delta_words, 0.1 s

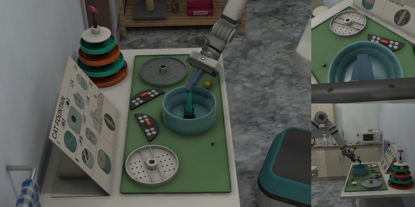R 59 1097 1403, -56 60 -58, -72 -1 69, 0. Camera 1241, -3 64 77, 100 5 0

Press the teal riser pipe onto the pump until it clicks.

R right 1 down 25 near 1 tipaway 2 tipright 2 open 1
